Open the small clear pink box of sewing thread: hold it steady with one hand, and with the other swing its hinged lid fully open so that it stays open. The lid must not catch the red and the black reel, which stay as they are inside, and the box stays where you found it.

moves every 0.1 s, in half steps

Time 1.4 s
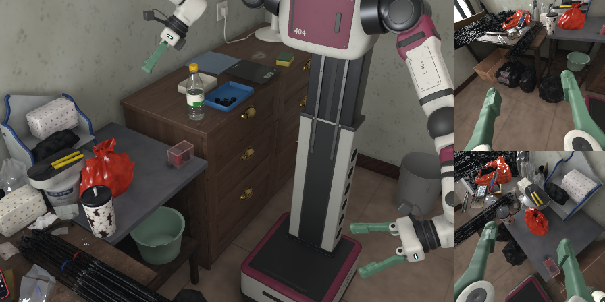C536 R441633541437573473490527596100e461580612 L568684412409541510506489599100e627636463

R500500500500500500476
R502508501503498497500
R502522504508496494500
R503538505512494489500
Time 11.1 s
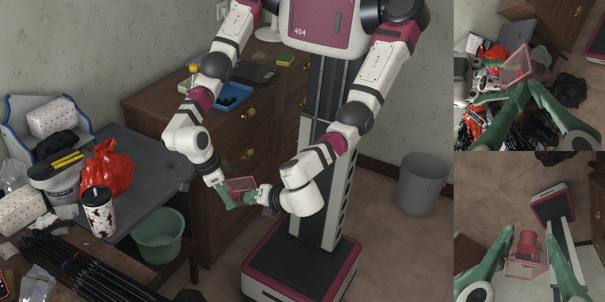C536 R500696469539592508479500598049e492624519 L512689463448556565581556517000e576638474

L499492507
L500488503
L500484503
L500484503
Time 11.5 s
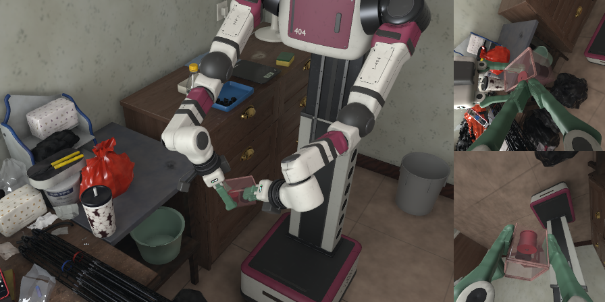C536 R500696469539592508479500598049e492624519 L512687463448556565581556517000e577640476

L498484506
L498482509
L497478516
L496478523
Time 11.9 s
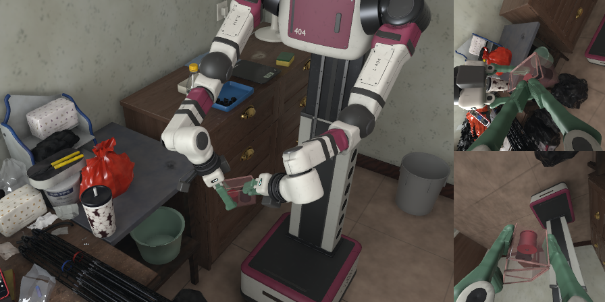C536 R500696469538592508478500598049e492624520 L511682465448556565581556517000e578642478

L494480526
L493482530
L492486535
L492490535
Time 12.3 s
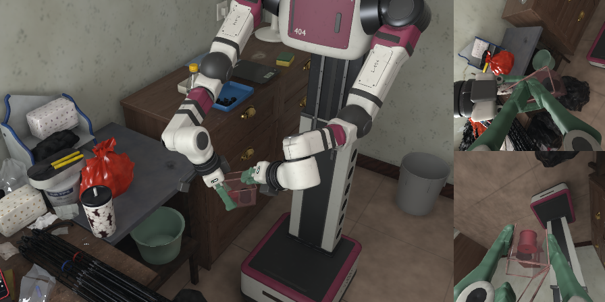C536 R500696469538592508479501598049e492624519 L510678471448556565581556517000e578645484

L494492529
L495494525
L496498517
L498500512
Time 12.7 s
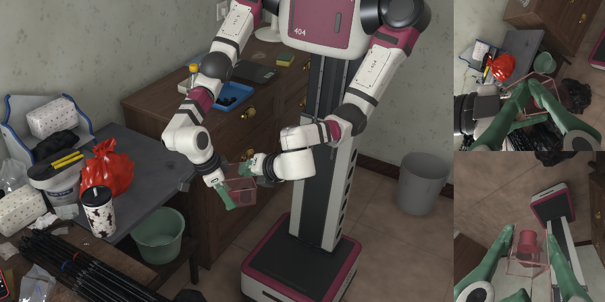C536 R500696469539592508479500598049e492624519 L509677476448556565581556517000e577647489

hold
hold
L502496494
L504492483
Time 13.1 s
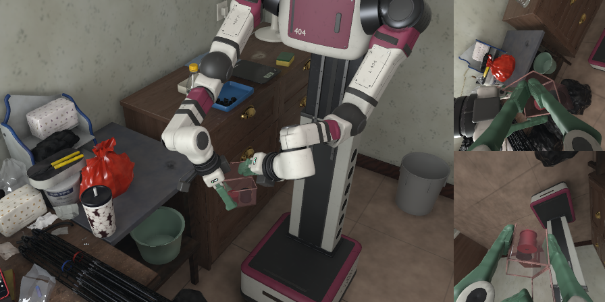C536 R500696469539592508479500598049e492624519 L509677476448556565581556517000e577647489

L507486470
L509480455
L513474441
L515472435
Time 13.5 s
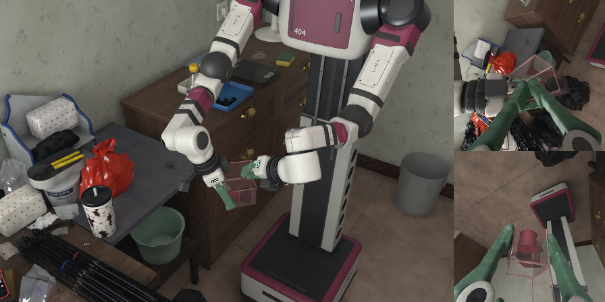C536 R500696469539592508479500598049e492624519 L511672467448556565581556517000e579643479

L509482458
L503494487
hold
hold
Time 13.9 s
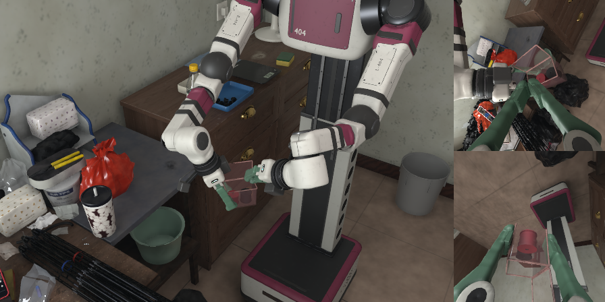C536 R500696469539592508479500598049e492624519 L512670461448556565581556517000e580640474

hold
hold
R492506509502498501500 L514498486
R483510520500494500500 L527494473500500500540
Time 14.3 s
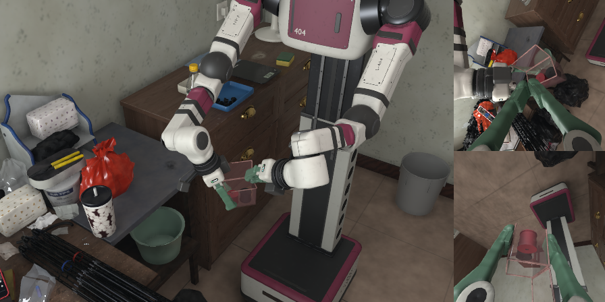C536 R499696470538592509479500598049e492624520 L513670460448556565581556517000e580640473

R476514532500492500500 L538492464500500500540
R470518542500490500500 L541492461500500500540
R462522554500486500500 L538490464500500500540
R456526565500484500500 L532492472500500500540
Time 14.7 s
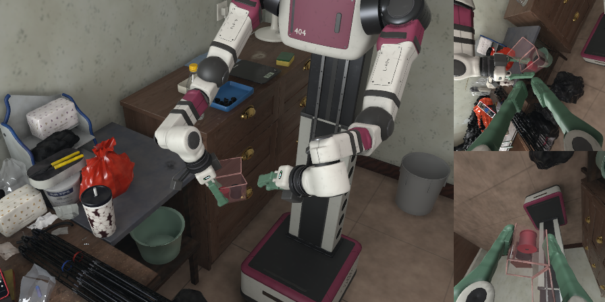C536 R492700479537592511470500596049e489631527 L522668452448556565581556517013e586638467

R453526572500484500500 L518496484500500500540
R451526577501482498500 L505498497500500500540
R455524579501482498500 L499498502500500500540
R456522581500484500500 L499500502500500500540
